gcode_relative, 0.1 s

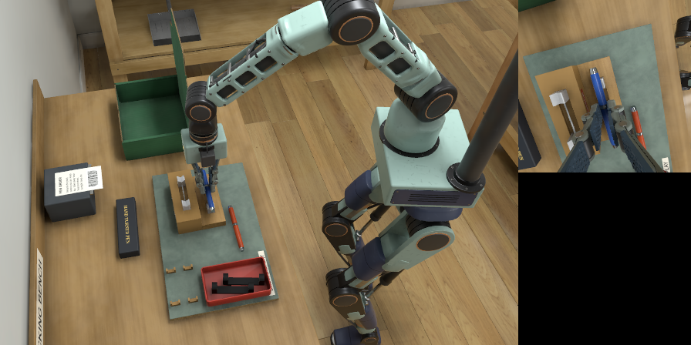R 534 108 88, 0 0 -100, -96 -26 0, 12. Base. Camera 427 920 1118, -2 -64 -77, -100 -1 3

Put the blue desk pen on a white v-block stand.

G91 G1 X-0.1 Y-0.3 Z-5.1 A0.0 B0.0 C0.0 S8.1
